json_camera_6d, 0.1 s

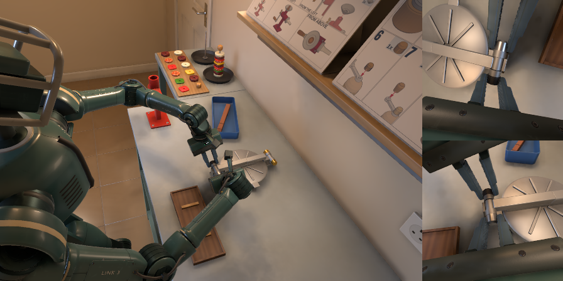R 31 126 1046, -23 -1 97, 92 -32 21, 19. L 3 78 1092, 25 76 60, -91 40 -13, 21. Base. Camera 841, 5 -75 -66
{"right": {"position": [0.031, 0.126, 1.046], "rotation": [-0.312, -0.946, -0.088, 0.922, -0.324, 0.212], "gripper": 0.019}, "left": {"position": [0.003, 0.078, 1.092], "rotation": [0.335, 0.511, -0.792, -0.908, 0.399, -0.127], "gripper": 0.021}, "base": [0.000, 0.000, 0.000]}

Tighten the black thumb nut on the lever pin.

{"right": {"position": [0.031, 0.125, 1.046], "rotation": [-0.312, -0.946, -0.090, 0.922, -0.325, 0.210], "gripper": 0.000}, "left": {"position": [0.003, 0.078, 1.092], "rotation": [0.317, 0.518, -0.795, -0.878, 0.477, -0.039], "gripper": 0.000}, "base": [0.000, 0.000, 0.000]}
